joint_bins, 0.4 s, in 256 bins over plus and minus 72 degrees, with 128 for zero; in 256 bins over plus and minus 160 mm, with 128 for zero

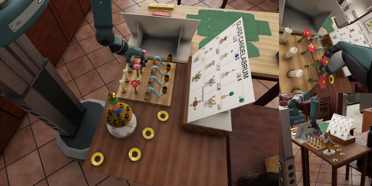R joints -18 70 118 -46 -16, 471 143 159, 9 -15 -98, 85 52 0, 26, tips 16 25 124, 21 65 125, 4 66 125. Torso joints 936. Base. Camera 626 -380 799, -15 50 -86, 98 21 -5

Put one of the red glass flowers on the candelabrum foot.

128 127 129 128 128 28 128 128 128 128 128 128 128 128 128 128 128 128 128
